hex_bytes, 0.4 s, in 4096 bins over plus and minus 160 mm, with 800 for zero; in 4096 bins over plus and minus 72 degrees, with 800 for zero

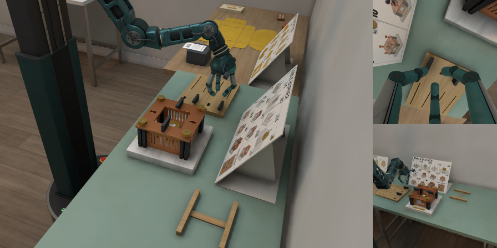R 163 655 1046, -1 100 0, -88 -1 47, 33, tips 0 -25 153, 21 12 153, -22 13 153. Base. Camera 768, 3 62 78, 100 -5 0

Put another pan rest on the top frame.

73B7BB9A5803809794C6F800800800800800800800800800800800800
